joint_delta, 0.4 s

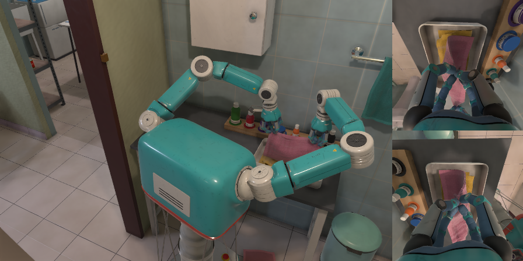R joints 106 68 -84 93 111 -94 -103, 491 -282 178, -2 -1 -100, -86 51 2, 1, tips 0 -4 123, 14 0 123, 0 10 119, -8 0 116. L joints 135 20 -103 78 -49 63 133, 440 -95 180, 14 -14 -98, 50 86 -6, 0, tips 0 0 121, 13 0 119, 0 -12 120, -13 0 120. Torso joints 322. Base. Camera -617 -611 1020, 59 55 -59, 67 -75 -3

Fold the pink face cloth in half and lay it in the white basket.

R447555494628463564551499t500521484i469500478m500479485r511500493 L469474495548505454535500t500484487i480500487m500522484r520500486 B500500500
